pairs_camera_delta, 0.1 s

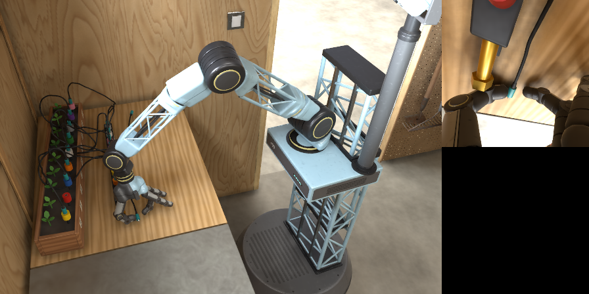R -300 255 1505, 15 82 55, 80 -42 42, 26, tips 0 -25 157, 30 125 157, 0 24 160, -30 117 164. Base. Camera 2073, 2 -75 -66

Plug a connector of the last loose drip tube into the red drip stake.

position x=+0 y=+3 z=+3 rotation rx=+0.2 ry=+0.2 rz=-0.2 thumb thumb_x=+0 thumb_y=+0 thumb_z=+1 index index_x=+0 index_y=-1 index_z=+0 middle middle_x=+0 middle_y=+0 middle_z=+0 ring ring_x=+0 ring_y=+6 ring_z=-5 | base forward=+0 left=+0 turn_left=+0.0
